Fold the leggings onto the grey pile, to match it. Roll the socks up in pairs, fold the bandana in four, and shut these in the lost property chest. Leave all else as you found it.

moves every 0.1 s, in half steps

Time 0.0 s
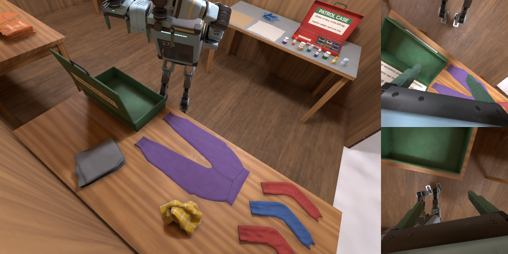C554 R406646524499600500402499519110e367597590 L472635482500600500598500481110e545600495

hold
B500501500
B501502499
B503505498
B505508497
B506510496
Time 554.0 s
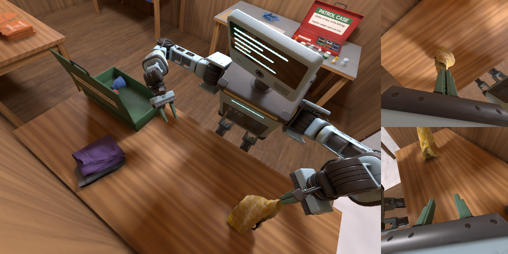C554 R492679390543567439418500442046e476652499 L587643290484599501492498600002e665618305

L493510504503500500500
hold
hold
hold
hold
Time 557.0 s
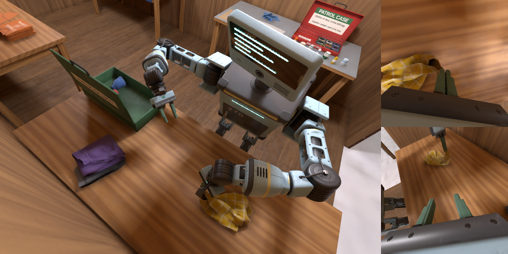C554 R492679390543567439418500442046e476652499 L532701316484599506450487586002e618636303

L457540520501486496500
L458540518500484497500
L458540521498484496500
L458540521500484497500
L458540521500486497500
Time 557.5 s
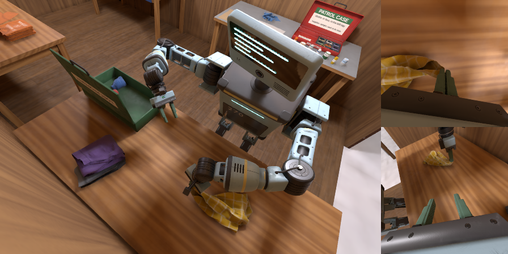C554 R492679390543567439418500442046e476652499 L520712321487599505438489578002e603642309

L457538520500486497500
L457538520498484496500
L457538520498484496500
L458538521500484497500
L457536520500484497500
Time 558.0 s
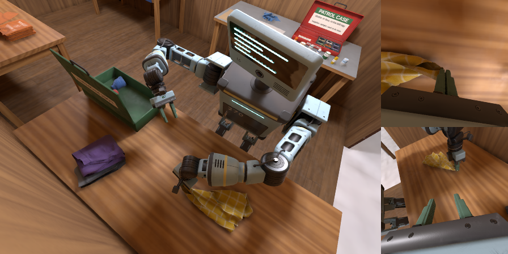C554 R492679390543567439418500442046e476652499 L509722327491600503427491568002e590649318

L457536520500486497500
L455536521500486497500
L460534520500486497500
L475520512500490497500
hold
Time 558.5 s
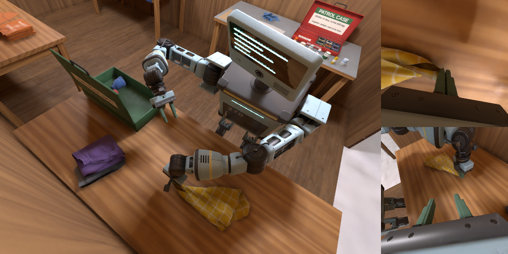C554 R492679390543567439418500442046e476652499 L500730331494600503420493560002e578658332

L500500500
hold
hold
hold
L500506500500500503500
L501514499503500506500
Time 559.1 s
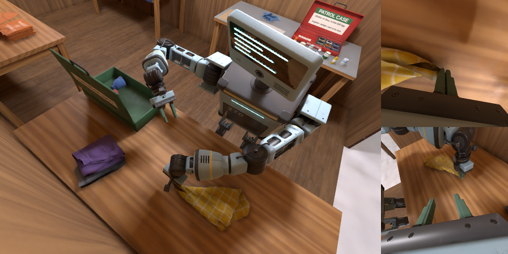C554 R492679390543567439418500442046e476652499 L500731331492600503420492560002e579658332

L501518499503500506500
L501514499503500506500
L500510500503502506500
L500506500503500506510
L500502500502500504508
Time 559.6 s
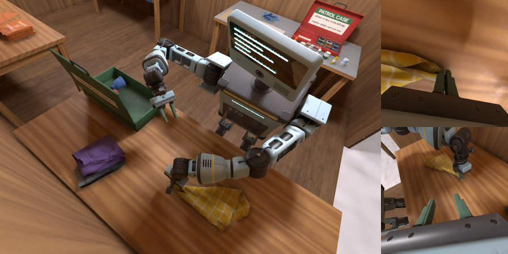C554 R492679390543567439418500442046e476652499 L500734331487599506421486560011e581660329

hold
L500500500
L500500500500500500497
hold
L500500500500500500506
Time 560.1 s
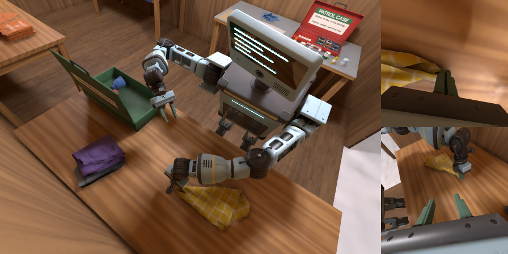C554 R492679390543567439418500442046e476652499 L500734331487599506421486560003e582660328

hold
hold
hold
L500500500500500500509
hold
